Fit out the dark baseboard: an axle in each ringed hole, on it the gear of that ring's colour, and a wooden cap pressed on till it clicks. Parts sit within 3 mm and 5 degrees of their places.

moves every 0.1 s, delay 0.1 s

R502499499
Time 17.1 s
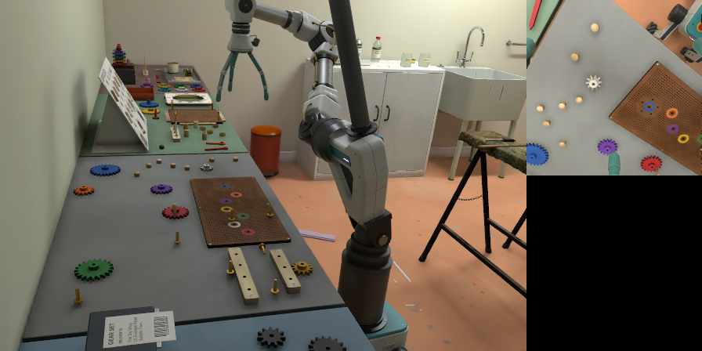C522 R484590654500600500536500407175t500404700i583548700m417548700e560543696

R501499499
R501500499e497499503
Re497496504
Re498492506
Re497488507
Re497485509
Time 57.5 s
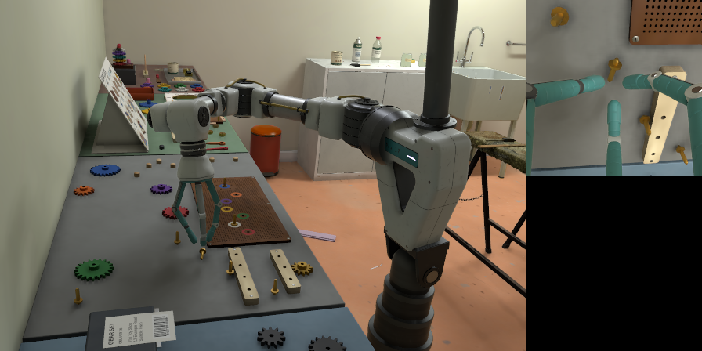C522 R473644501514598487596484479023t500481700i515508700m484509700e488578593

R499499495517484498500
R499499495517484498500
R500500496517484499500
R500500495516485499500e487485460
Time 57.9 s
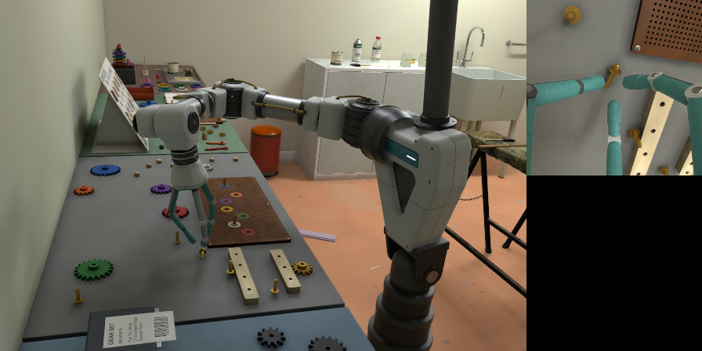C522 R472644501517598506598483492023t500481700i515508700m484509700e483577582

R500500495516485499500e489480459
R500500495516485499500e491476457
R501500495517484498500e493477456
R501501496517484498500e495478455
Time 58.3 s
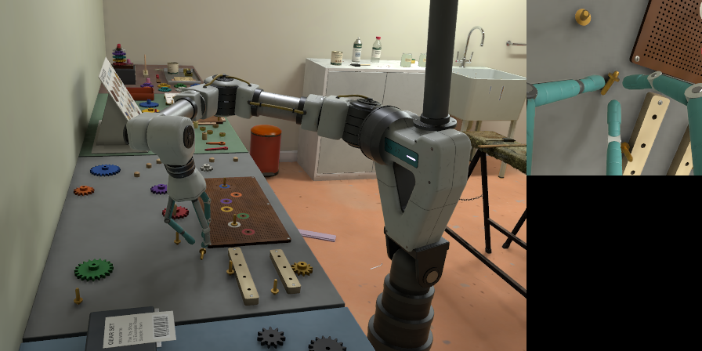C522 R472644501516594530598481508023t500481700i515508700m484509700e477569564

R502501496517484498500e497479455
R502502496517484499500e499480454
R503501496516484499500e501481454
R502501497516485499500e504479454
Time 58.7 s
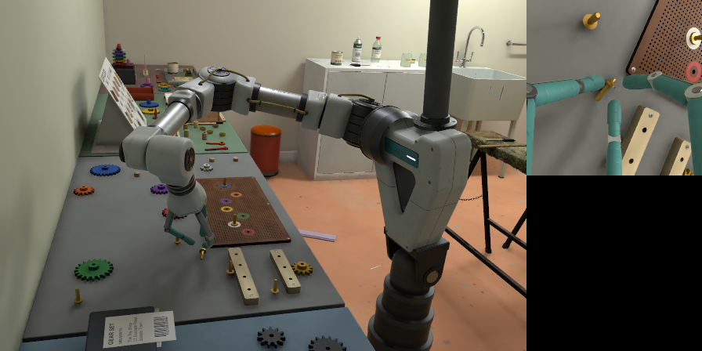C522 R472644501511585551594475522023t500481700i515508700m484509700e476562548

R503501497516485498500e506481454
R503502497516485498500e507485456
R503502497513487499500e507489463
R502501498509491499500e506492473
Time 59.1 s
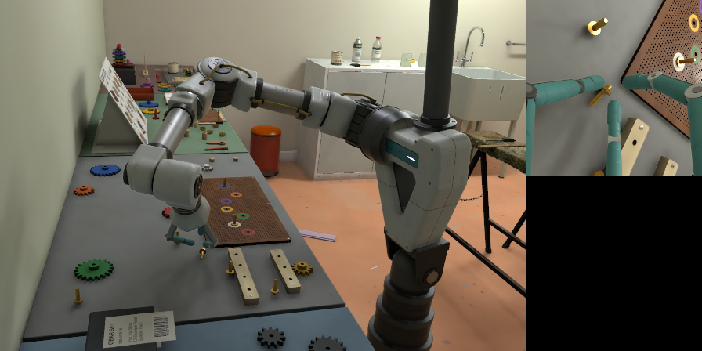C522 R472644501504575565589468532023t500481700i515508700m484509700e477557536

R501499499505495500500
hold
hold
hold
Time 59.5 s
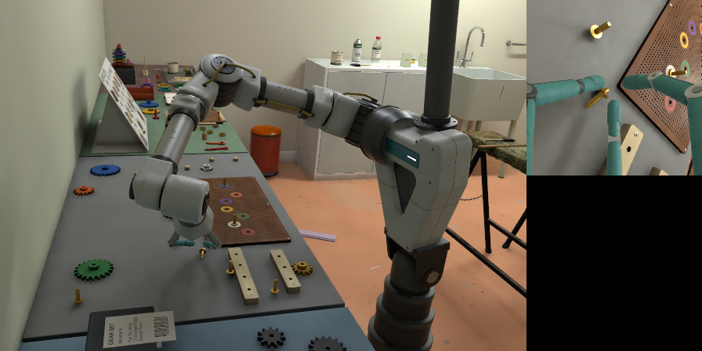C522 R471645501499570572586464536023t500481700i515508700m484509700e479554529

hold
Rt500503500m503499500
hold
Rt500503500m503498500
Rt500503500
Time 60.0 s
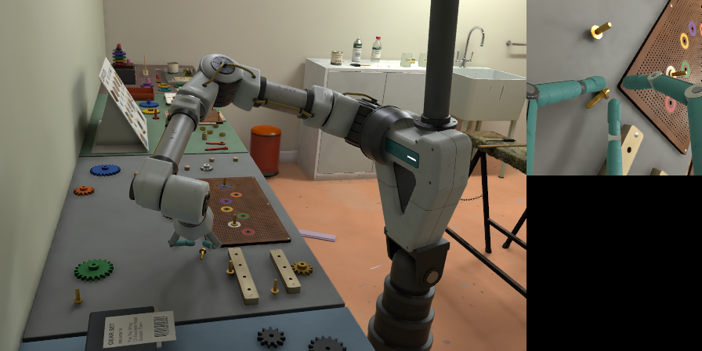C522 R471645501499570572586464536020t500484700i515508700m487508700e479554529

Rm501499500
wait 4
R504504500
R507509500
R508515501
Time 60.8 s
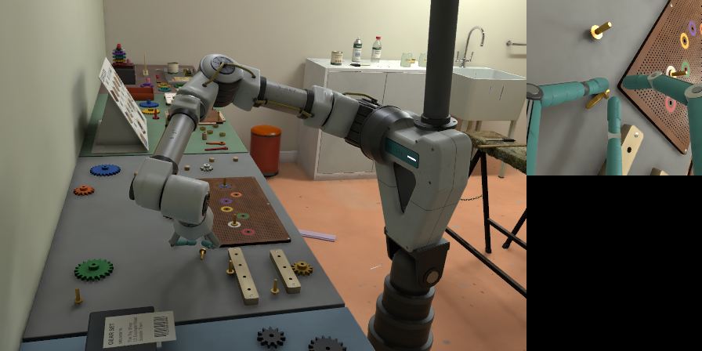C522 R472645501499570572586464536017t500487700i515508700m488507700e479555529

R507516500
R504516500
R502514499
R501509500
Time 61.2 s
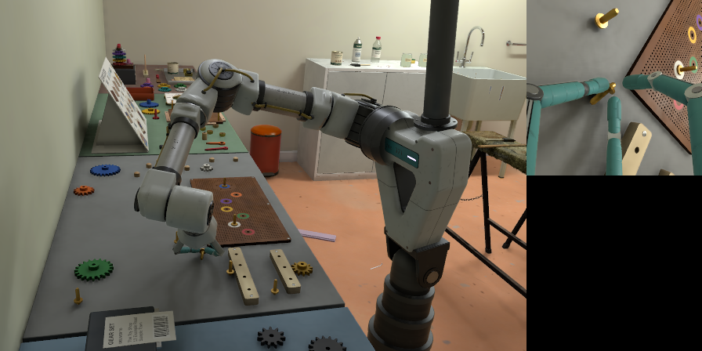C522 R473651501499570572586464536017t500487700i515508700m488507700e478558528

R501504500
hold
Rt500499500
Rt500498500
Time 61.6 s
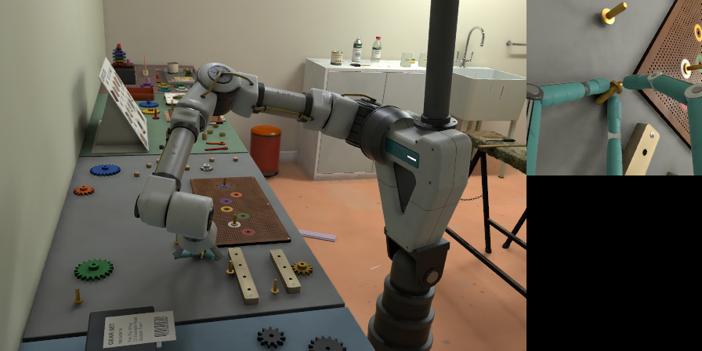C522 R473653502499570572586464536016t500487699i515508700m488507699e478559527

hold
Rt500502501m503498500
hold
Rm504498499
Rt500503500m504497499
Rt500504499m505497498
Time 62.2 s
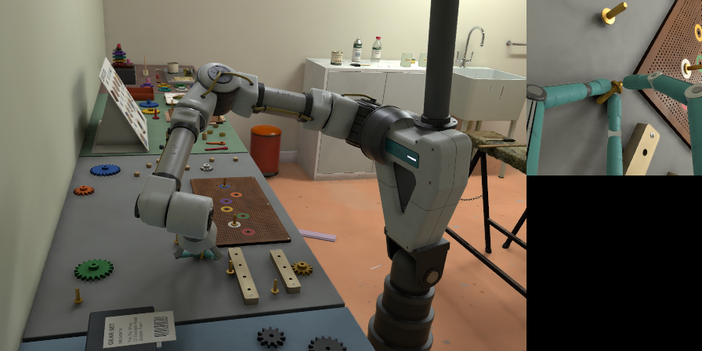C522 R473653501499570572586464536012t500490700i515508700m492505699e478559528

Rt500505498m504497498
Rt500506498m504496498
Rm503495499
Rm502494499
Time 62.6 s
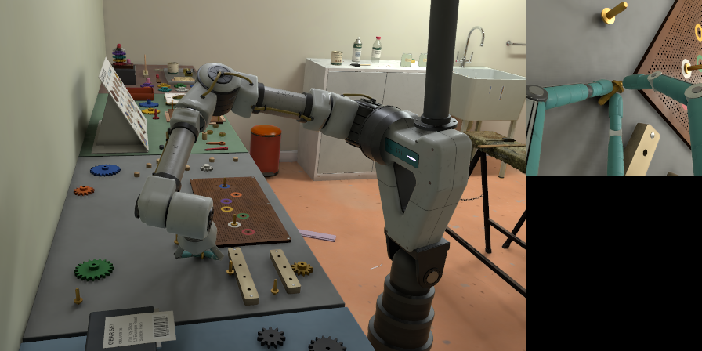C522 R473653502499570572586464536011t500492700i515508700m492506699e478559528

Rt500505498
hold
hold
R501495499
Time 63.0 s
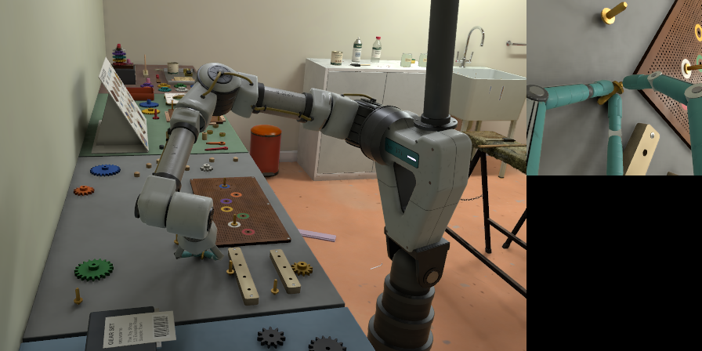C522 R473653502499570572586464536011t500492699i515508700m491506700e478559528

R502490499
R502482499
R502476500499500500500
R502473501496500500500
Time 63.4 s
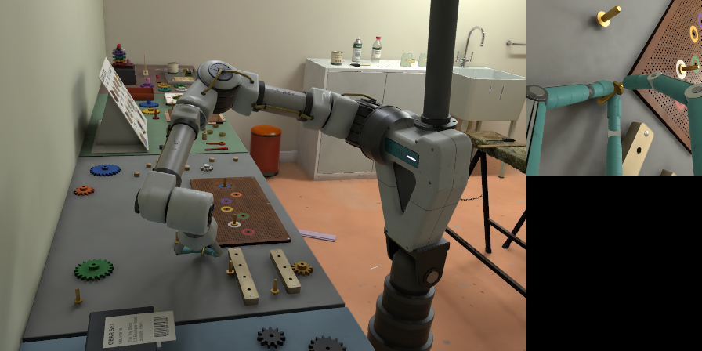C522 R473648501499570572586464536011t500493699i515508700m490506700e478556529

R503472503492500500500
R506471508486500499500
R510470515481500499500
R516473523477500498500e507478578
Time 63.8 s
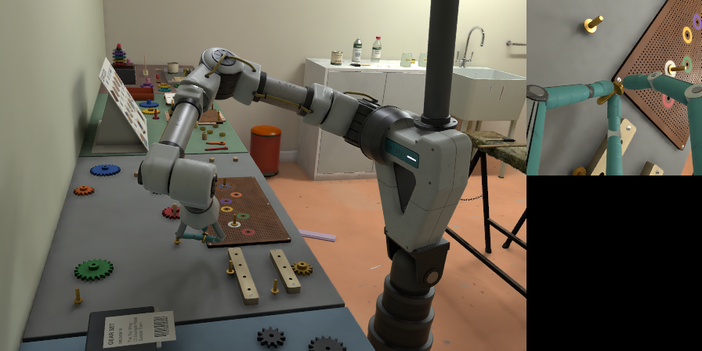C522 R474641502499577564586468540011t500493699i515508700m490506700e479551536

R522477529476501499500e511486586
R525483533476501498500e516495593
R527488534476501498500
R527493536477500498500
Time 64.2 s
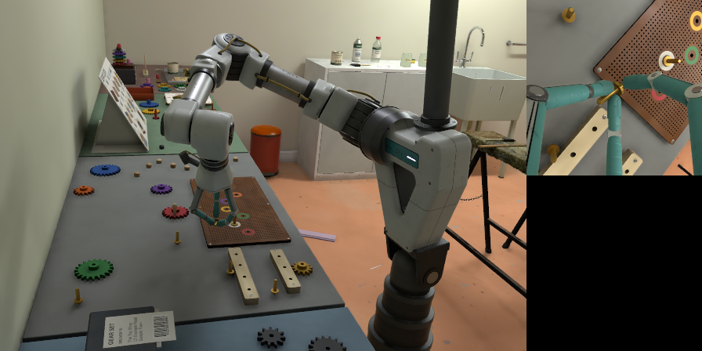C522 R482635512499593536586482548011t500493699i515508700m490506700e485546572

R528497536477500498500
R527500536477500498500
R527503535476501498500
R526507534476501498500
